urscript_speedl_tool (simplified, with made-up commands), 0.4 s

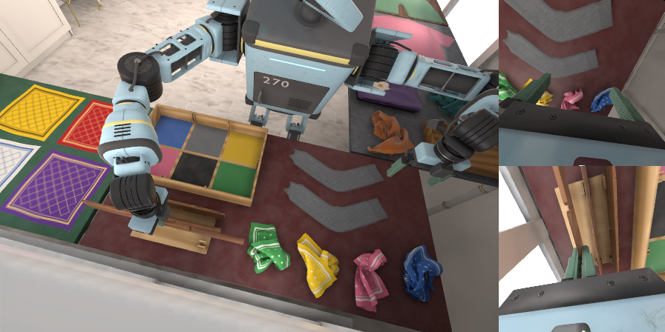R -200 654 192, 0 100 0, 21 0 98, 4. L 519 533 305, 1 100 0, 98 -1 -21, 110. Base. Camera 793, 7 86 51, 100 -9 0

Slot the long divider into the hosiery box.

right: speedl(in_tool([0.005, 0.161, -0.012, 0.00, 0.00, 0.00]), a=5)
right: rq_move(255)
left: speedl(in_tool([0.001, 0.000, -0.001, 0.00, 0.00, 0.00]), a=5)
left: rq_move(0)
set_base([0.000, 0.000, 0.000])
